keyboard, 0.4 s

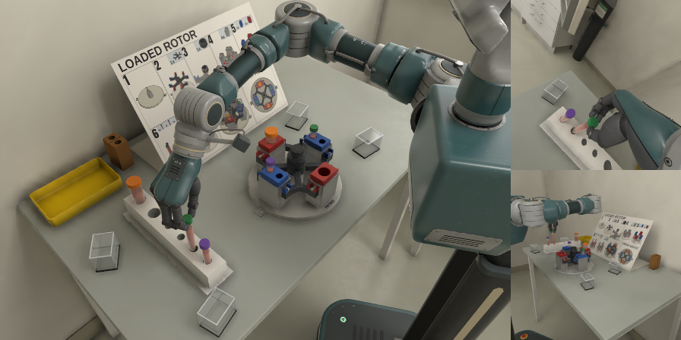R -145 640 504, 0 100 0, -49 0 -87, 15, tips 15 31 124, 24 62 125, 6 60 125, -10 40 61, -21 39 55. Base. Camera 1583, -1 71 71, 100 1 0

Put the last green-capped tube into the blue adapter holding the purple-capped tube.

> d24 r81 w22 x15 thumb 0 2 0 ring 0 1 -3 little 0 1 -2
